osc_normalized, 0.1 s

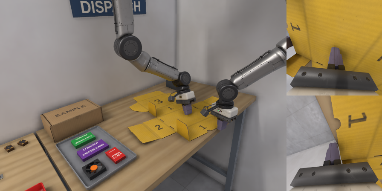R -15 -165 862, 0 0 -100, 79 61 0, 0. L 113 -31 865, -28 -21 -94, 75 57 -34, 0. Base. Camera -725 72 1321, 91 14 -39, 12 -99 -6

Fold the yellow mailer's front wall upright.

[0.015, 0.014, 0.004, 0.000, 0.000, 0.000, 0.99, 0.000, 0.000, 0.000, 0.000, 0.000, 0.000, 1.00, 0.000, 0.000, 0.000]
